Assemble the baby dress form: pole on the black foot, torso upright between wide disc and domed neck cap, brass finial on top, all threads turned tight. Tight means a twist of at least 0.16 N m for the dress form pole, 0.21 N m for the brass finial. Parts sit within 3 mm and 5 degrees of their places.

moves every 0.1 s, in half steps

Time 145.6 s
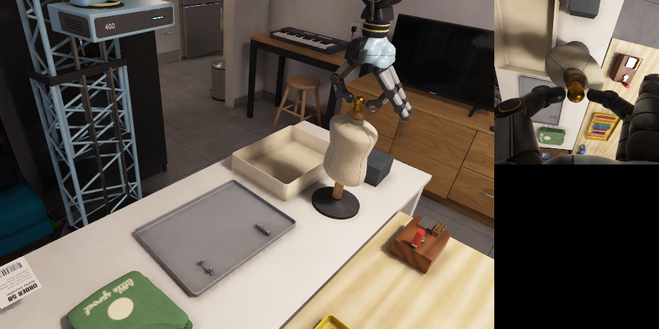C534 R577594468500600499585500448033t500470658i530616664m500527660r470624657e487480535

R496500499498412499500
R496500499500412500500e515542486
R495498496500408500500
R496500499500406500500
R495500496498408499500i500506495
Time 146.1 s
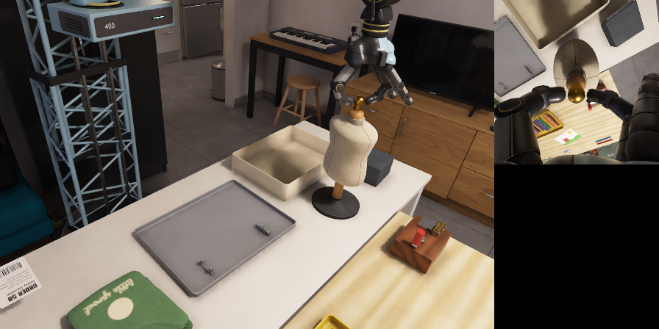C534 R577594468501600500596500527033t500470658i530616665m500527660r470624657e484477530

R495498496497408500500e518546488
R495498496499408502500
R497500500500406500500i500505496
R495500496500408500500i500505496
R492500497498408499500i500505496
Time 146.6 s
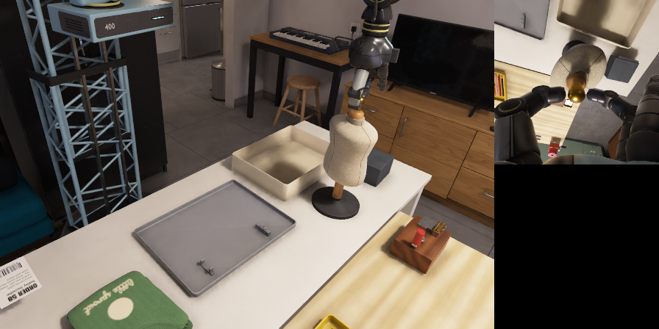C534 R577594468500600500544500590033t500470658i530622660m500527660r470624657e481474523

R494500498498408499500i500504496e521546491
R496500499500406500500
R497500498499406502500i500503497
R495500496498408499500
R495498496498408499500i500503497
